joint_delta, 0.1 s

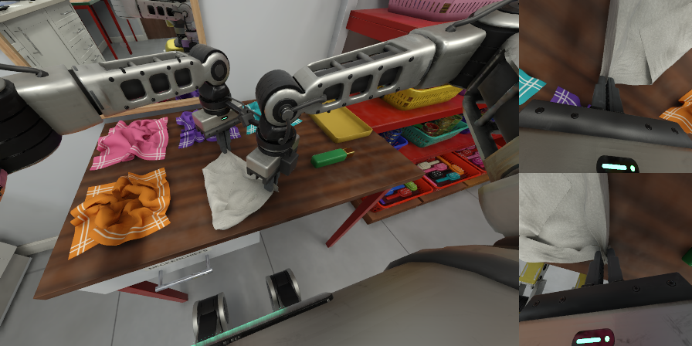R joints 102 40 -105 125 -87 79 49, 338 -121 766, 0 0 -100, 57 -82 0, 9. L joints 92 1 -95 64 93 -87 -93, 496 -40 767, 0 0 -100, -41 91 0, 2. Torso joints 230. Base. Head -17 50. Camera 114 -23 1098, 61 -19 -77, -30 -96 0

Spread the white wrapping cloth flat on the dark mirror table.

R539518536500560538440498 L541521515536529470564498 T502 B500500500
